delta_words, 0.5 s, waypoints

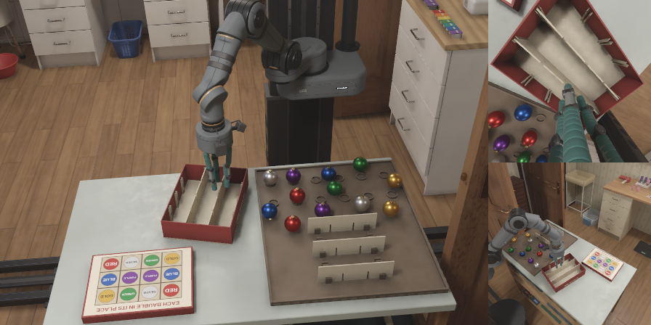R -120 1066 1298, 1 100 -1, -98 1 21, 28. Base. Camera 1164, -3 61 79, 100 4 0

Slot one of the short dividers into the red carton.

R right 151 up 19 near 55 tipaway 1 cw 33 B500500500
